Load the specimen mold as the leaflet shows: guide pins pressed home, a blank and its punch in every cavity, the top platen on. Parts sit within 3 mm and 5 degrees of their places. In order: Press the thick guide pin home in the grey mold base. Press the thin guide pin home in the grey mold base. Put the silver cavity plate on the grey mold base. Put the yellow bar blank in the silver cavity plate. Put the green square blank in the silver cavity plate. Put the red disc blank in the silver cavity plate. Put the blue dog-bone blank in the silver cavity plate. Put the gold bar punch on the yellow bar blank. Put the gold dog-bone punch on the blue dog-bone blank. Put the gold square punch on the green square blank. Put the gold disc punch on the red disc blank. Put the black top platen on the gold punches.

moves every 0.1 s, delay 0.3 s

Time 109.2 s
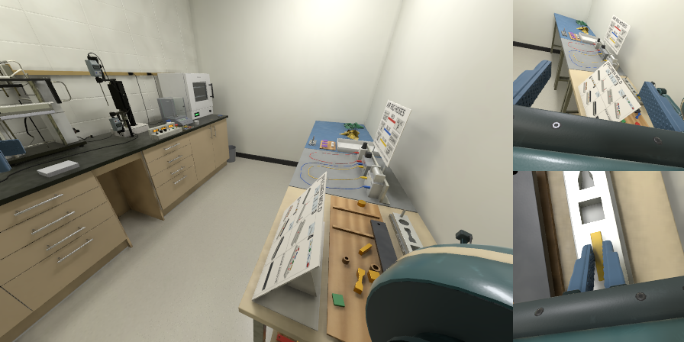C530 R640636341523577559593501463015e597596240 L424517296567508573574487434110e385584232

hold
hold
hold
R499499503
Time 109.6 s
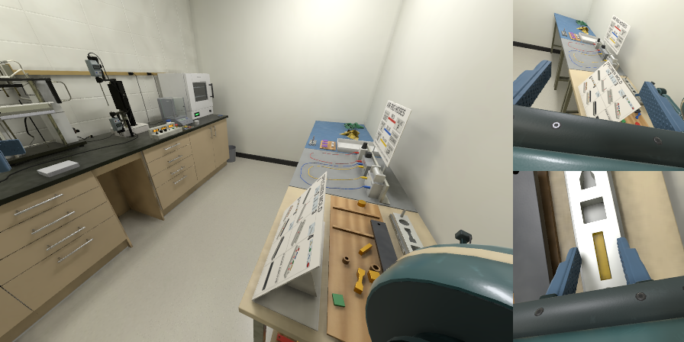C530 R640636341523577559593501463046e597596240 L424517296567508573574487434110e385584232

R496495508499501501500
R489490518
R482487529499502500500
R475485538499503501500e501505534
R470483543498502501500e501503540
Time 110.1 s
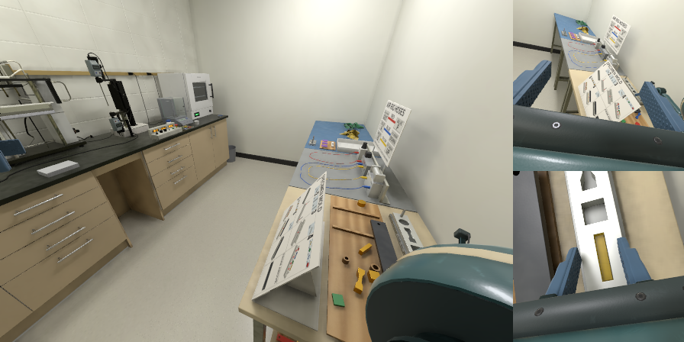C530 R639635343523578558593501463046e598596241 L424517296567508573574487434110e385584232

R467479542498499501500
R464475539498496501500
R458471532497491501500
R453469521497484501500
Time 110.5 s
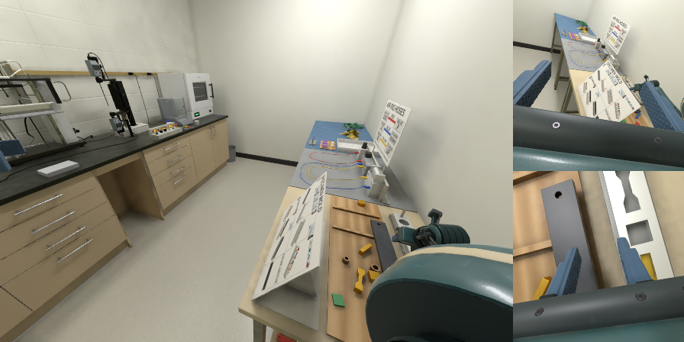C530 R628629358523579556592501460046e599598255 L424517296567508573574487434110e385584232

R453473505497478501500
R456479489497474501500
R461487477497472501500
R467494472498472501500
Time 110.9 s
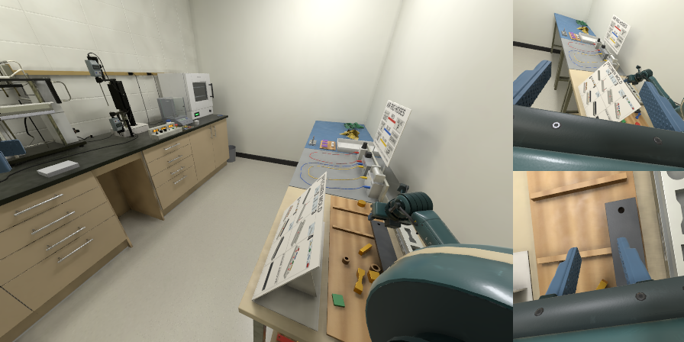C530 R610616371515582555596501473046e602593269 L424518296567508574574487434110e385584232

R471500470498471501500
R474504469498471500500
R476506469498472500500e500501480
R477508468498472499500e499501482
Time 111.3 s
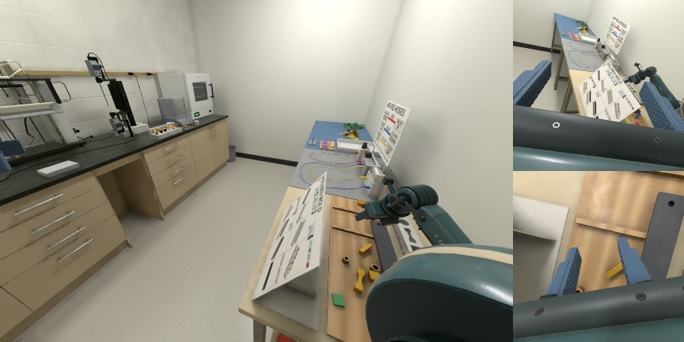C530 R592610363492584553599501513046e605591264 L424518296567508573574487434110e385584232

R477510467498472499500
R477512466498472499500
R476515466498473499500
R475518464498472499500
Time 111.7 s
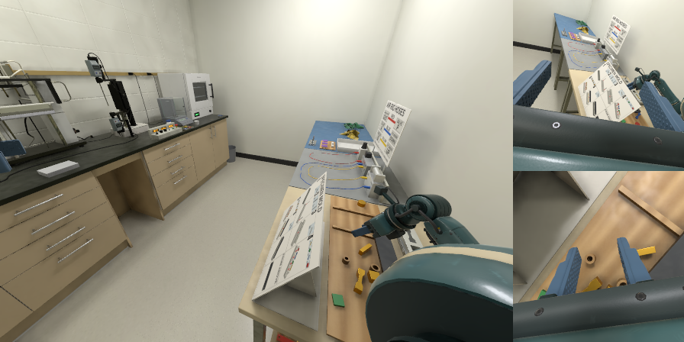C530 R581612350472586543585501553046e605591256 L424518296567508573574487434110e385584232

R474520463499473499500
R473523461499474499500
R474524464499477499500
R478522472499483499500
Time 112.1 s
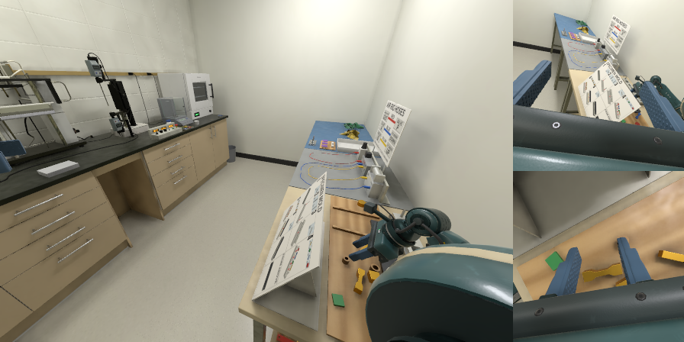C530 R570619334459588526555501584046e605589248 L424518296567508573574487434110e385584232

R483519479499488499500
R489514485500492499500
R493508492500496500500
R497504497
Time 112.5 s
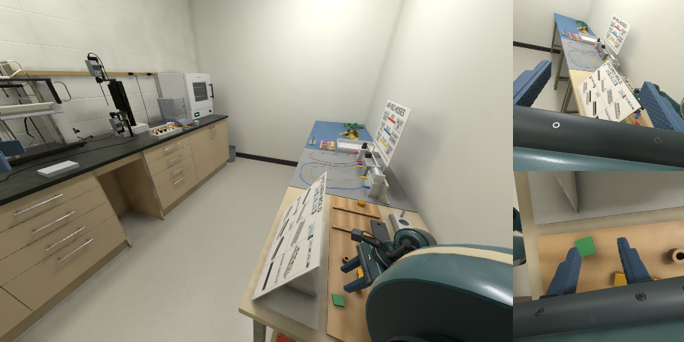C530 R559629319454588510524501597046e605589241 L424518296567508573574487434110e385584232

hold
hold
hold
R499506500
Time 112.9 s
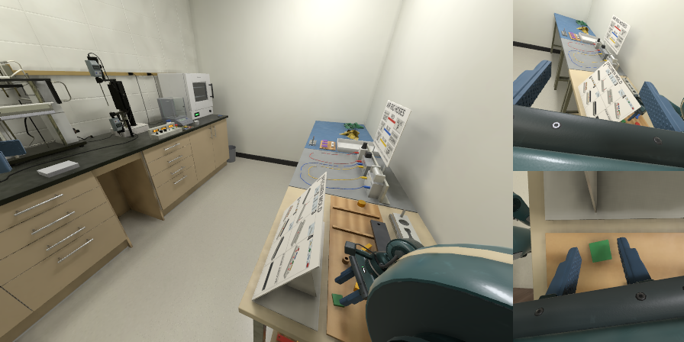C530 R556633314454589506516501599046e604589239 L424518296567508573574487434110e385584232

R498512499
R497515499
R498515500500500499500
R499513500
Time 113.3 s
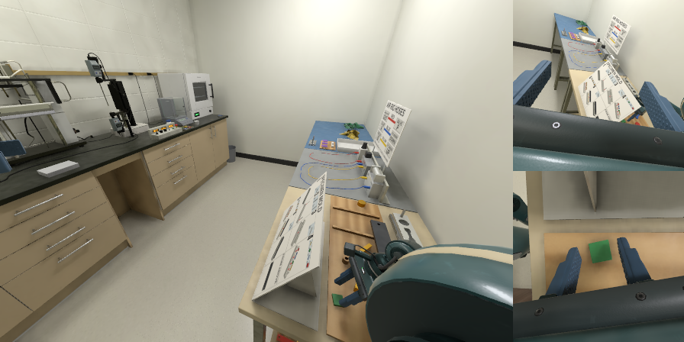C530 R556635314454589506516501599046e604589239 L424518296567508573574487434110e385584232

R500510500
Re496504498
hold
R500500500
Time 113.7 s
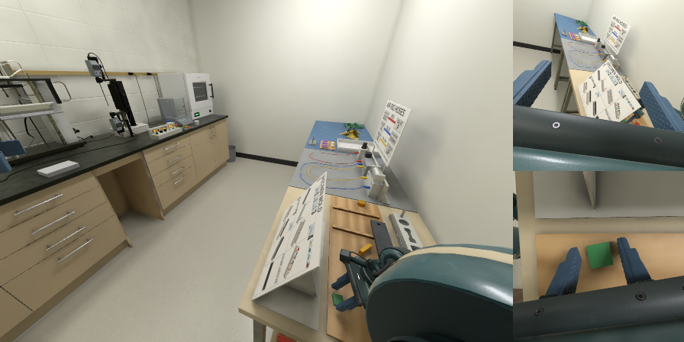C530 R555641314455589506516501599046e603590239 L424518296567508573574487434110e385584232

hold
hold
hold
R500501500
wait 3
